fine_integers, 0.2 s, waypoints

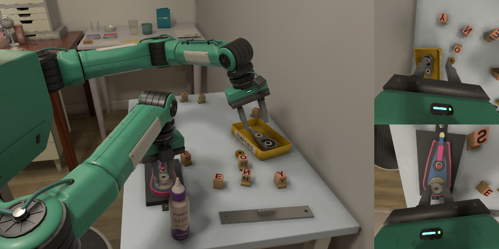R 522 62 52, 0 0 -100, 80 60 0, 28. L 748 258 133, 34 -2 -94, -87 -39 -31, 48. Base. Camera 734 -500 560, -21 84 -51, 97 24 -2
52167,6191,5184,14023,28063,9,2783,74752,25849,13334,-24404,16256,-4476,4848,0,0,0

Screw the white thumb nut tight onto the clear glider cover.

52127,6097,5190,20156,23977,80,8,74747,25814,13350,-24402,16255,-4473,4848,1,4,1
